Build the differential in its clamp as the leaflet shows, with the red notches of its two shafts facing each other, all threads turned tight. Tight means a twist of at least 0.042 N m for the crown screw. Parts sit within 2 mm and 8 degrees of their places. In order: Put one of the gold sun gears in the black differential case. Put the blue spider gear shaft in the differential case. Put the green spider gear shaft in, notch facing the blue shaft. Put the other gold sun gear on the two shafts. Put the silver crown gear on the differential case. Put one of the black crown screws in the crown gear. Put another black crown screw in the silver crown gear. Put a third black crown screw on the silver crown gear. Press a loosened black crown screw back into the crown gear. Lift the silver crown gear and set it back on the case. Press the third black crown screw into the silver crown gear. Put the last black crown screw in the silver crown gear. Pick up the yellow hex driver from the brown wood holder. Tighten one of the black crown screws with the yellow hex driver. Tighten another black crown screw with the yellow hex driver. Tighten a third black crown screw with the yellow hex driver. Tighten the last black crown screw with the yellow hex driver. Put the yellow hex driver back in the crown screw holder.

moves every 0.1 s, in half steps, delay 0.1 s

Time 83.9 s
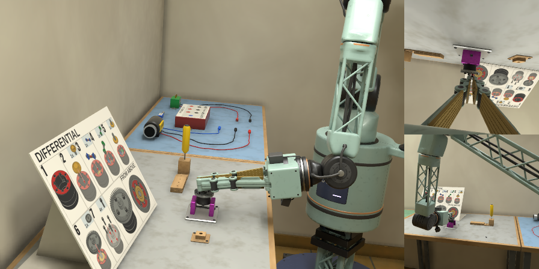C516 R510619562403521510490500401005e604489588

R500504500
hold
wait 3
R500502500
R500498500
hold
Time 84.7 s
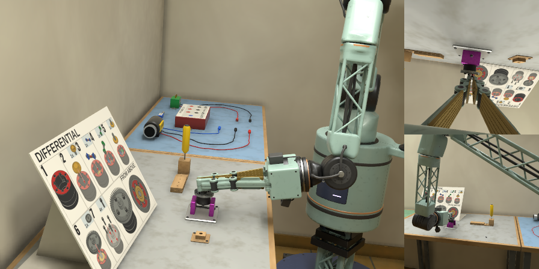C516 R510619562403521510490500401005e604489588

R500498502
hold
R500502500
R500504500
R500504500
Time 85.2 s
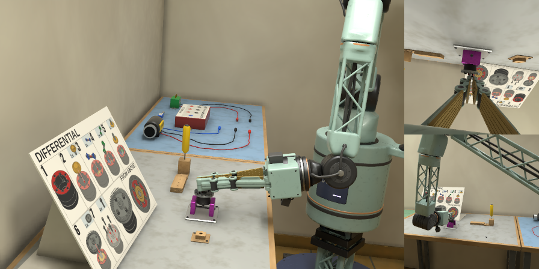C516 R510619563403521510490500401005e604489588

R500504500
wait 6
R500502500
R500498500
R500498498
hold
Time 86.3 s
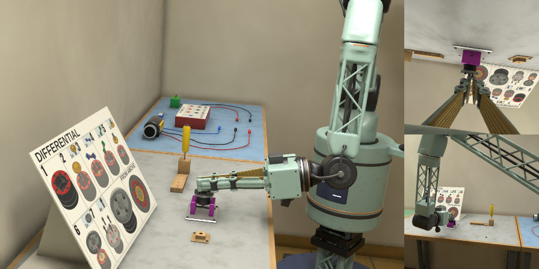C516 R510619563403521510490500401005e604489588

R498500498
R498502498
R500504500
R500504500
R500504500
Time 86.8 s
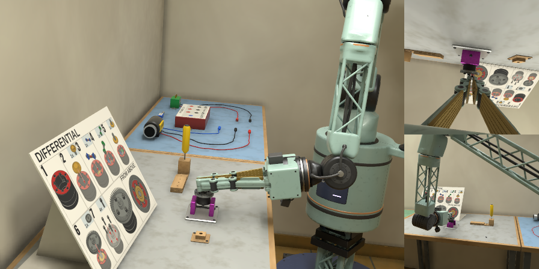C516 R510619562403521510490500401005e604489588

hold
hold
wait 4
R500502500
R500498500
hold
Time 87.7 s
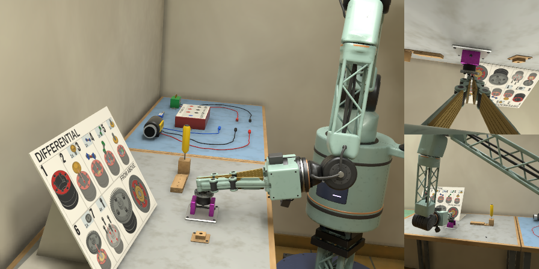C516 R510619562403520510490500401005e604490588

R500498502
R498500502
R498502502
R500504500
R500504500
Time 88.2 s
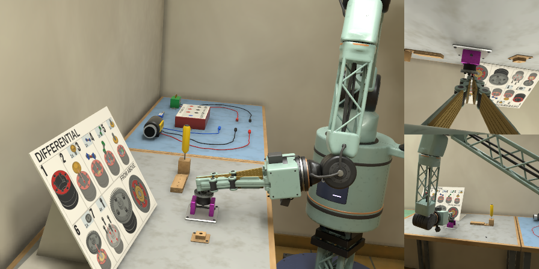C516 R509619562403521510490500401005e604489588

hold
R500502500
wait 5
R500498500
hold
R500498500
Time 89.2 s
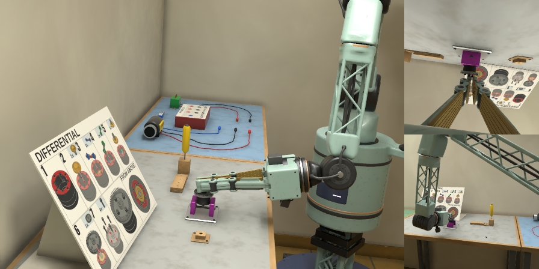C516 R509620562403521510490500401005e604490588

hold
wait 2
R500500500500500500510
R500500500500500500507
hold
hold
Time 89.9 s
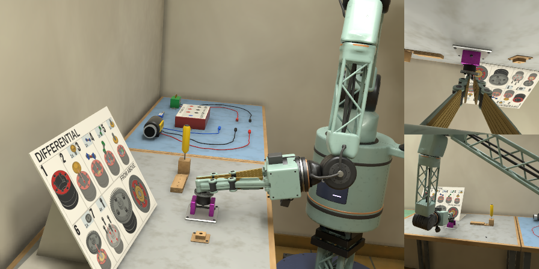C516 R509619562403521510490500401012e604489588

hold
hold
hold
hold
hold
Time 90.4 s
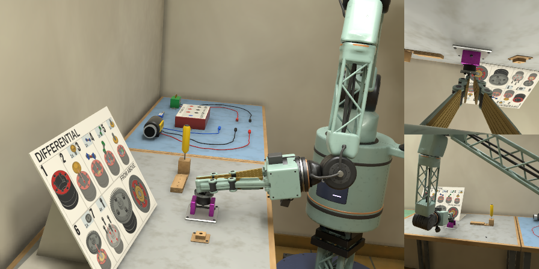C516 R509619562403521510490500401013e604489588

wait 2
R500494500
R500490500500500500540
R502490502500500500540
R506496503500500500540
R511500506500500500540
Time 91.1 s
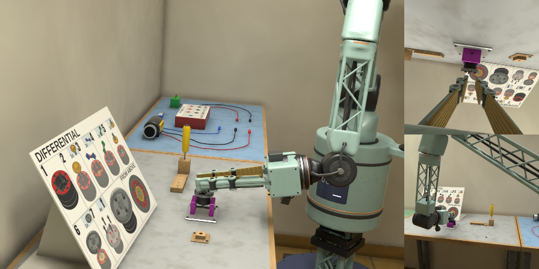C516 R510618563403521510490500401032e604488589

R516502511
R515502510
R511500506
R506500503
hold
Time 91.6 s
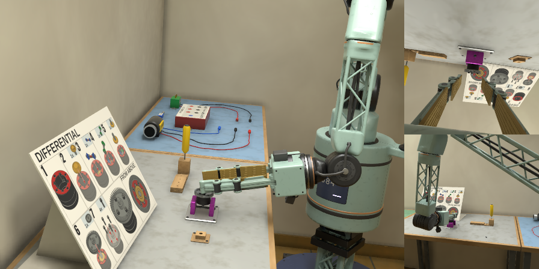C516 R513618565403521509490500400065e606487589

hold
hold
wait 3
R500504500500500500494
R500508500
R500514500
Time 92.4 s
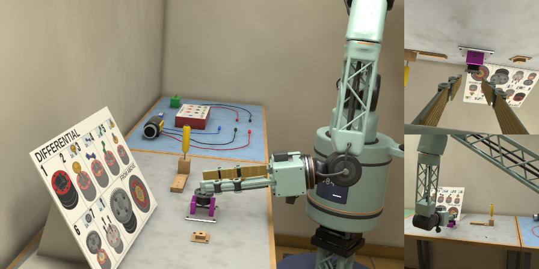C516 R513619565403521510490500401065e606488588

R500520500
R500522500
R500522500
R500516500
R500510500
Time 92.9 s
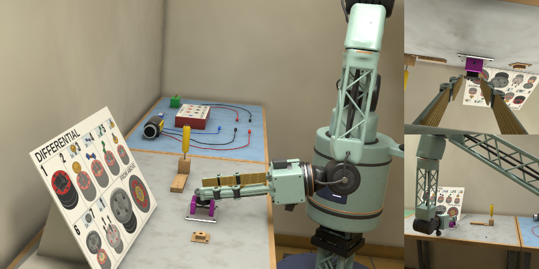C516 R513624565403521510490500401059e605492586

hold
R500502500
hold
R500500500500500500460
R500500500500500500460
R500500500500500500460
R500500500500500500460
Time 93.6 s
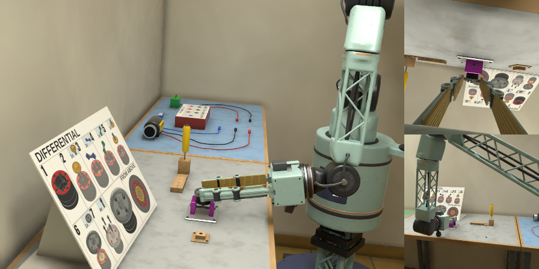C516 R513625565403521510490500401051e605493585

R500500500500500500490
R500500500500500500490
R500500500500500500490
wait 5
R500498500
R500496500
R500494500
R500494500
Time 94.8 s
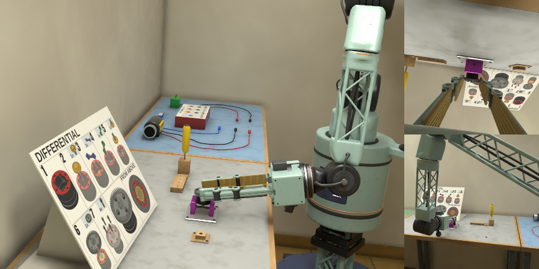C516 R513624565403521510490500401050e605493585

R500494500
R500494500
hold
hold
hold
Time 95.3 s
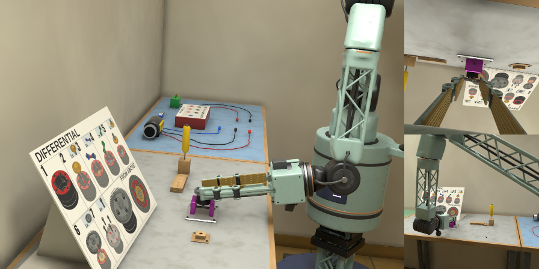C516 R513624565403521510490500401050e605492586

hold
hold
hold
R500498500
R500500500
R500504500
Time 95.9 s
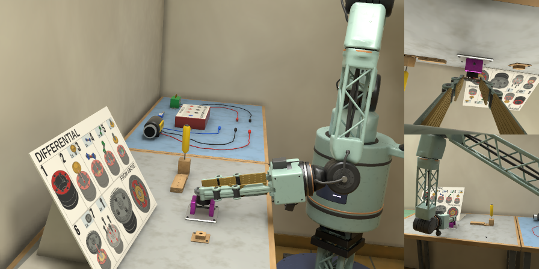C516 R513624565403521510490500401050e605491586

R500508500
hold
hold
hold
hold
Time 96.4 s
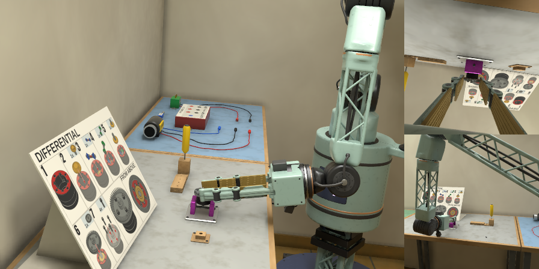C516 R513625565403520510490500401050e605493585

hold
R500502500500500500512
hold
hold
hold
hold
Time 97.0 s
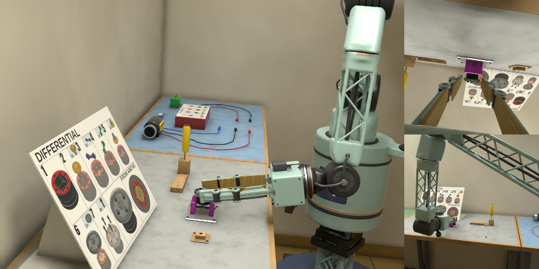C516 R513625565403521510490500401063e605493585

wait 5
R500490500
R500476500
R500456502
R500442500
R500444500498504500500
